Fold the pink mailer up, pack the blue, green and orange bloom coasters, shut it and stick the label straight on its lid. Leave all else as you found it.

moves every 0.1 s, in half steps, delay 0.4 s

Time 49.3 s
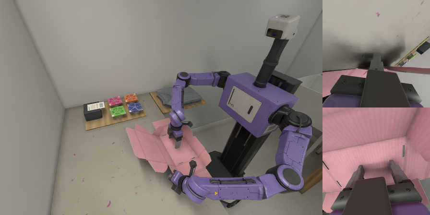C537 R522686399499600500459500591075e537618481 L514681342462573556429438533000e618637318

L502466579484546518500e477496513
L479482583490532511500e459500526
L463498581
L449518570
L445528557
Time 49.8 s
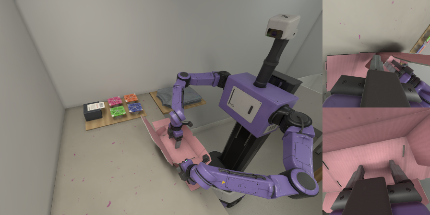C537 R522686399499600500459500591075e537618481 L525674351471578556455438564000e624634314

L456528534
L477514513
L502488504
L522464499e522494481
L539440499
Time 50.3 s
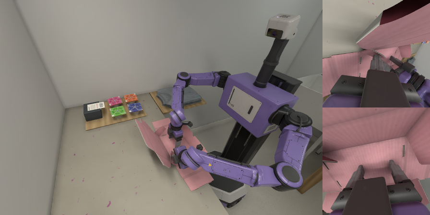C537 R522686399499600500459500591075e537618481 L519673366475579556468439572000e614635321

L558428497
L581436488497500499500
L605456479
L624482468499498498500e615490439
L636498460502496499500e639500443
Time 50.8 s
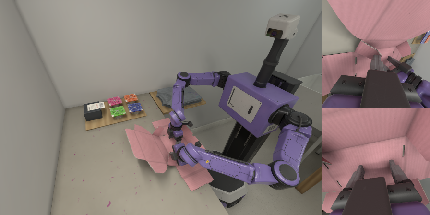C537 R522686399499600500459500591076e537618481 L519670369475579556468439572000e614634320

L641514453507494501500
L641522451512492503500
L633532459515490504500
L624540472513490505500
L604554495510494502500
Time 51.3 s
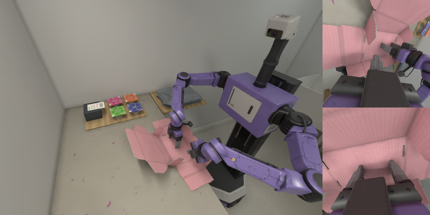C537 R522686399499600500459500591076e537618481 L541661365473579555467439572000e634629308

L583564516
L550566536
L522562547
L493550552
L476536547
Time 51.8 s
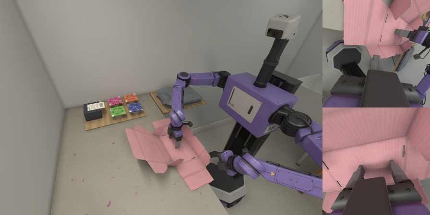C537 R522686399499600500459500591076e537618481 L568668357466574559465432565000e668625304

L466514527
L462494505e466520498
L452482483496502497500e460520499
L441480473494506496500
L425476478490510494500
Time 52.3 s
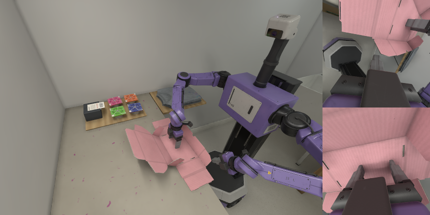C537 R522686399499600500459500591076e537618481 L574680367467573560464432564000e669627304

L418472495488510494500
L419472521489510496500
L427476543493508499500
L442486565
L459498577e432516521
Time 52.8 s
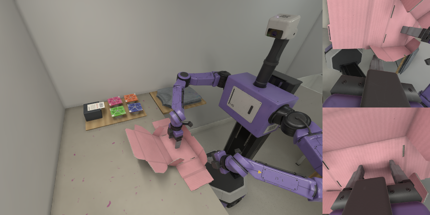C537 R522686399499600500459500591076e537618481 L563677365470575559465434567000e658631304

L480512580500500500500
L497520579
L503520554
L502510528
L496486500
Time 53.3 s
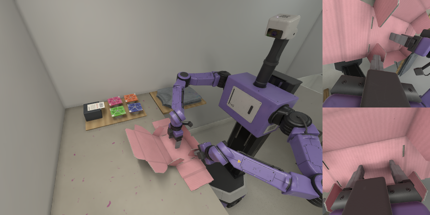C537 R522686399499600500459500591076e537618481 L549673374475579556468439572000e639633307

L489460485
L479430474e490476498
L475416470
L480434476
hold
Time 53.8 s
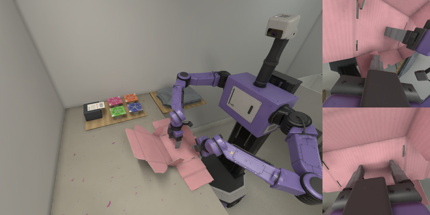C537 R522686399499600500459500591076e537618481 L549675384475579556468438572000e634635309

L496490495
hold
L497500499
hold
hold
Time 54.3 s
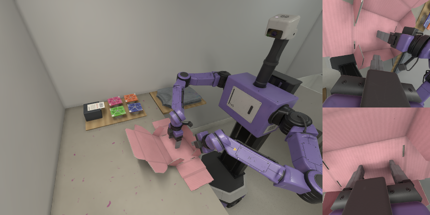C537 R522686399499600500459500591076e537618481 L546662380475579556468438572000e633630309

hold
L531504463502482499500
L565510432503464501500
L593530416506450504500e667484465
L599554433508446507500e673486482
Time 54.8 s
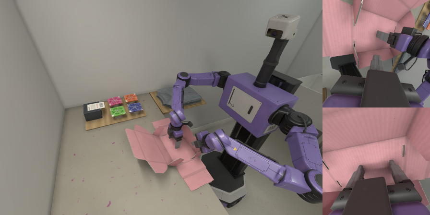C537 R522686399499600500459500591076e537618481 L546661379475579556468438572000e632630309

L589584460510448506500
L577602481508450507500
L551612496507456506500
L524612504504462505500
L495608509504466503500
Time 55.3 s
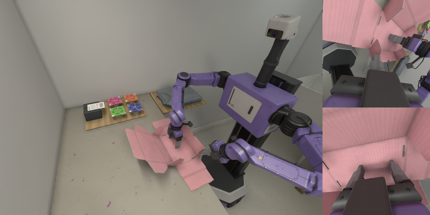C537 R522686399499600500459500591076e537618481 L561667367457576549451435558000e656627304

L475600507501468502500
L457580498500466500500e455558503
L445558486500464500500
L439526474500464500500
L442498466499472503500
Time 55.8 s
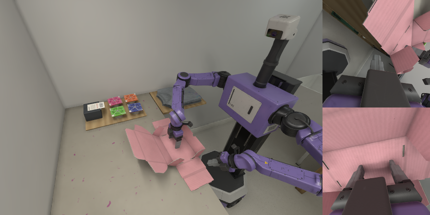C537 R522686399499600500459500591076e537618481 L568690366441572537439431538000e671628305

L462458461500490504500
L486428456501512506500
L503414445501530506500
L503412437503542505500
L488408446503550507500
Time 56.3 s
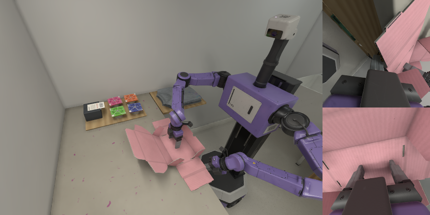C537 R522686399499600500459500591076e537618481 L558698363434572523432430522000e662637306

L471400467505558506500
L454398495504564505500
L443404516503568501500e410520496
L434418538496574497500
L426432555490572494500
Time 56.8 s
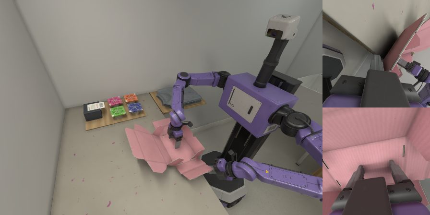C537 R522686399499600500459500591076e537618481 L558681352438569539442427536000e669627304

L425452571485554492500
L430468582482530491500
L444486582482512491500
L457498573484504494500e421488529
L477502540492500497500e463500515
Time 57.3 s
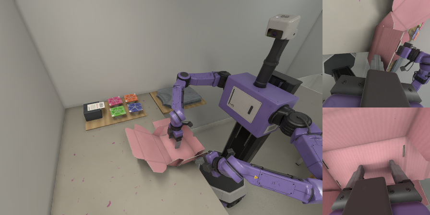C537 R522686399499600500459500591076e537618481 L546663357465570562465429561000e650629304

L496502502501500502500
L518500454511498504500
L532504423517500508500
L541512405523500511500
R502512504 L541522405526500512500e584526480
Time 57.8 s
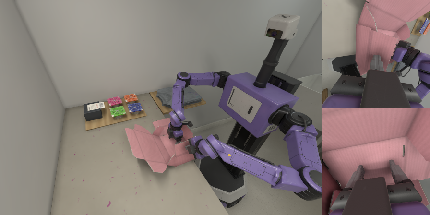C537 R522686399499600500459500591076e537618481 L536661371475578557468438571000e628627310

R502486504 L534526418525500510500
R499452507e500474509 L527522436521500508500
R495408513500498500500e501456515 L515512462
R492382517500492500500e503444521 L509504482506500504500
R489388523500474500500e503452521
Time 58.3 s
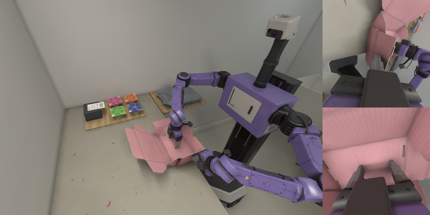C537 R522686399499600500459500591076e537618481 L544662355469568567472426562000e641630306

R482410526502448499500e502474523
R475442532502414499500e499500527
R468466535502386499506e497522526
R464484537502370499500e497534526
R462490538500362500506e496536520
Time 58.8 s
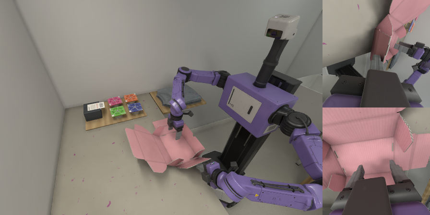C537 R521667402499600500452500588076e538610484 L546664348467561572475421556000e648632305

R462494538500360500500e498540523
R462496538500364500507e499540521
R463510539501394502500e499538521
R465524539501430502500e501536522 L501502502e498508501
R473524528501466502500
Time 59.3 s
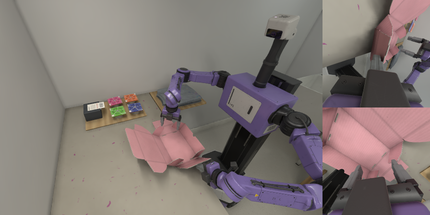C537 R514660410500600500402500520086e537613490 L546665348467561572475421556000e648632305

hold
hold
hold
hold
hold
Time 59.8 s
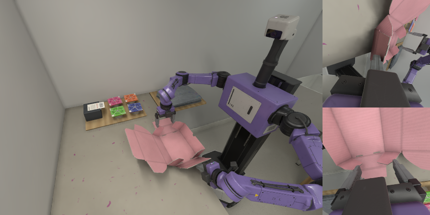C537 R507663417500600500408500460093e537621494 L546664348467561572475421556000e648633305

R501500502
R503498501 L503500501
hold
hold
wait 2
R505512502505502487500
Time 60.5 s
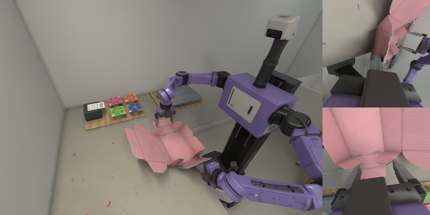C537 R506663417500600500409499459093e537621495 L546665348467561572475421556000e648633305

R512522506509502478500
R525522510511502477500
R534514515507500486500
R544512519505500491500
R545514521503500492500e503506530 L498500501
R539514517e504512527
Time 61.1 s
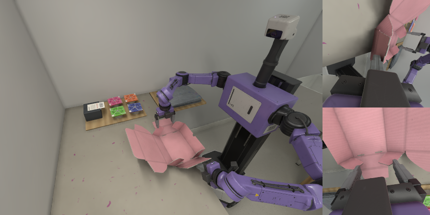C537 R508665418507600503409508460093e537621493 L547665348467561572475421556000e648633305

R531514514501500497500
R519516508496500506500
R508516503493500514500
R497512499492498517500
R486508493494498516500
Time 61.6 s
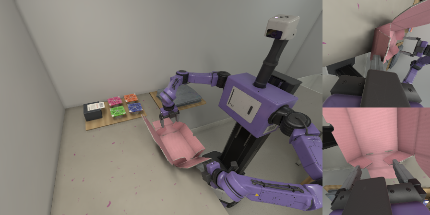C537 R515666421512599505409513461093e537621497 L547665348467561572475421556000e648633305

R481510492496500511500
R481512492496500506500
R488514494
R496518495498500501488
R500522496
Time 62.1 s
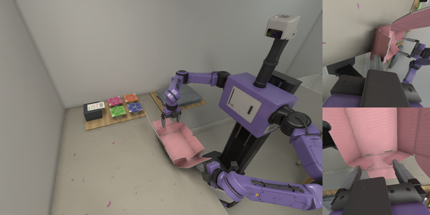C537 R516667422502600501408502460093e538622501 L547664349467561572475421556000e648633305

R502526495500500500481
R502530495
R502528495502500499485
R502532495501500497500
R501530497501500497478
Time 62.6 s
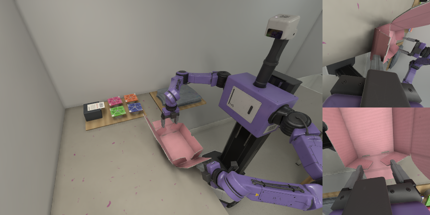C537 R515668421500600500408499460066e538623501 L547664349467561572475421556000e648633305

R501532497e502522499
R499520498
R499520498500500500500
hold
hold
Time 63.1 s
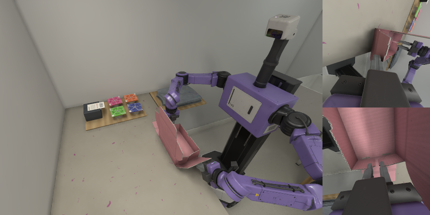C537 R515671420500600500408500460023e538625500 L547664348467561572475421556000e648633305

hold
L488504512
L477504526499500498520
L464500541
L454496548500502500527
L450496553500500500500
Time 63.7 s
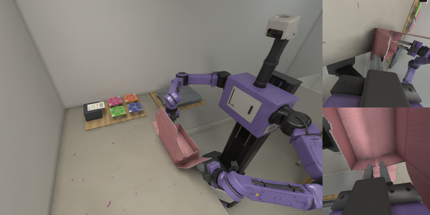C537 R515672420499600500408499460022e538626500 L547664349467561572475421556000e648633305

L451500556502500499510
L458508557504500500500
L465516556503500501497
L474526548481500492500e454492515
L480530536449500480500e436464519
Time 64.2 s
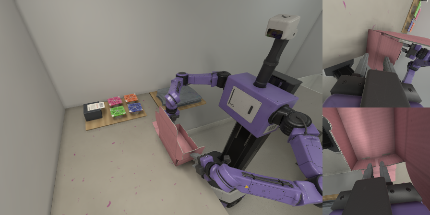C537 R515672420499600500408499460022e538626500 L541664357468561572475421556045e641634307

L483532521417496475500e422440526
L483532510398494482496e411426536
L481534498390488492500e412424544
L479536488390484506497e418432547
L475546479403480528500e443458538
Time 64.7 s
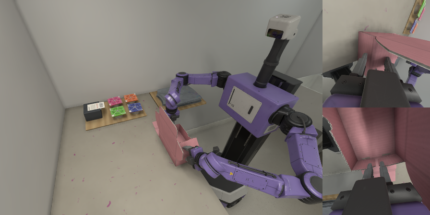C537 R515672420499600500408499460022e538626500 L534667367471569567472427563052e631633310

L472554473419484545494e466488523
L476550474436494543500e477504517
L484540476447500529500e475508518
L493522481464500513500
L498510486480500505496
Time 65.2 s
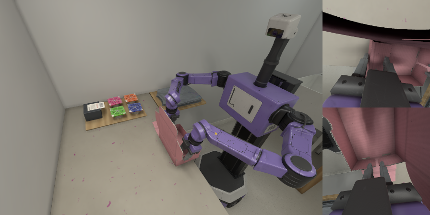C537 R515672420499600500408499460022e538625500 L531674368471596499462489592045e614619318

L500502487
L501500484497500499490
L501500484499498498490
L501504488496498497490
L498502492496498497490
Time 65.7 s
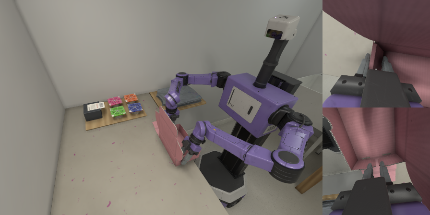C537 R515672420500600500408500460022e538626500 L528680364452581467460513591037e610619321

L498506496496498497490
L496504497496498497490
L497506499496498497492
L497504499496500497492
L497506499494500496492
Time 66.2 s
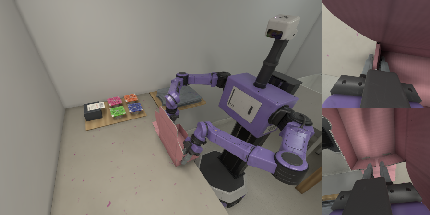C537 R515672420500600500408500460023e538626500 L529680363451581468460512591021e612619320

hold
hold
L496502500500500500500
hold
hold
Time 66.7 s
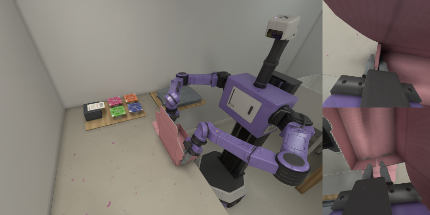C537 R515672420500600500408500460023e538626500 L529679362450581469460510591015e612619319

hold
hold
L496502500500500500500
hold
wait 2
L497502499500500500500
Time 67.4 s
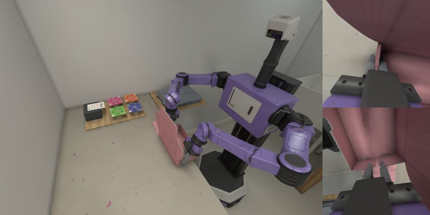C537 R515672420500600500408500460023e538626500 L529679363449581472460507591013e613619319

hold
hold
hold
L497504499497500499508
hold
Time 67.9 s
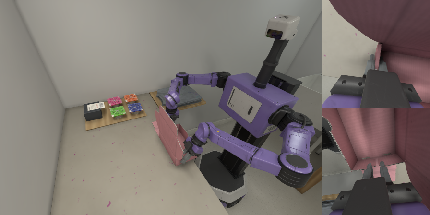C537 R515672420500600500408500460023e538626500 L529679363448581474460505592013e614619318

hold
hold
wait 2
L495502498
L493504499
hold
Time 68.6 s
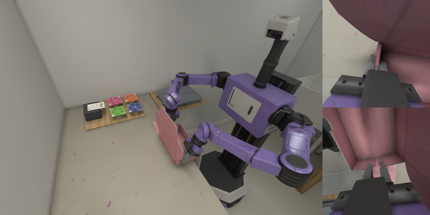C537 R515672420500600500408500460023e538626500 L529679363448581473460505592013e614619318

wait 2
L495508498494500496506
L496514495488498494500
L496516495485498492500
L496514497485498492506
L495512498488498493506
L495512498490498494506
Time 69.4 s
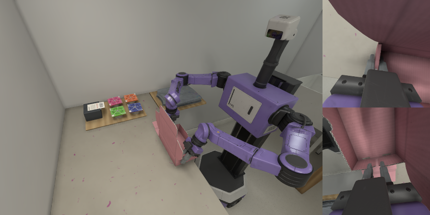C537 R515672420500600500408500460023e538626500 L528679363449581473461506592014e614619318

L495518498493498494506
L496524497
L496534497493498494506
L497544495
L497552495
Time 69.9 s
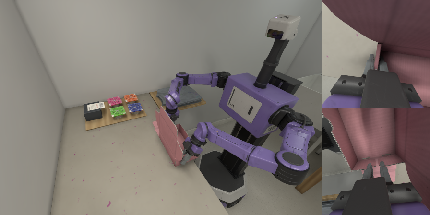C537 R515672419499600500408499460023e538626500 L529680362451581469461511591016e612619320

L497554495496498495506e491526509
hold
L497542495493498494506
hold
hold
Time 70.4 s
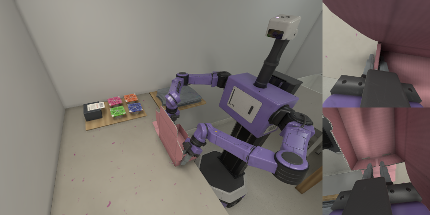C537 R515672420499600500408499460023e538626500 L528682362450581469461511591018e612619320

L496526495494498496510
L495514498494498496507
L492504502
L490502502
L491500500495498503503
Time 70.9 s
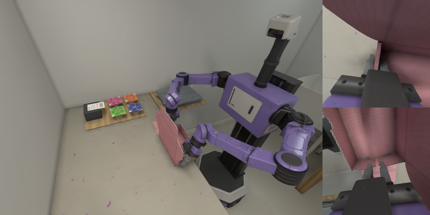C537 R515672420499600500408499460023e538626500 L529683362452582469461512591027e612620320

L493500499
L495500498
L496498497
hold
hold
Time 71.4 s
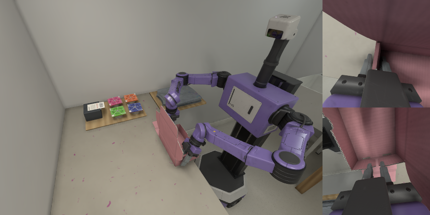C537 R515672420500600500408500460023e538626500 L528682362453582467461514591027e610619321

hold
L496502500500500500472
hold
hold
hold
hold
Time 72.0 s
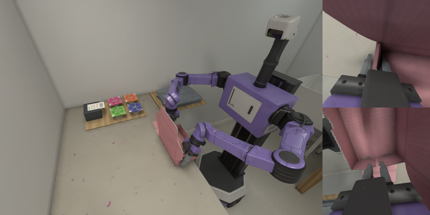C537 R515672420500600500408500460023e538626500 L528682362453581466461515591027e610619321

L498510496
hold
hold
L498514496489498496507
L498518496
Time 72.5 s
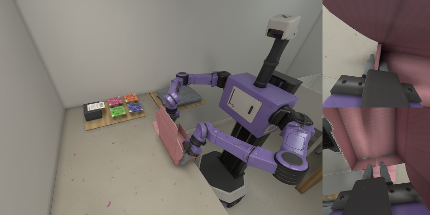C537 R515672420500600500408500460023e538626500 L528681362451582470461511592015e612619320

L499524494
L497528495494498496507
L499534494
L499540494
L499540494494498496507e494518505
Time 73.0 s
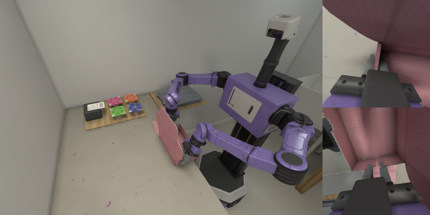C537 R515672419500600500408500460023e538626500 L528682362451581469461511591016e612619320

Le491520509
hold
hold
hold
hold
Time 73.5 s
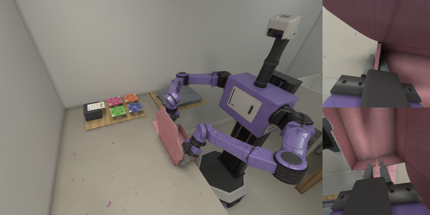C537 R515672420499600500408499460023e538626500 L528682362451581469461511591018e611619320

L497534495493498499490
hold
hold
hold
hold
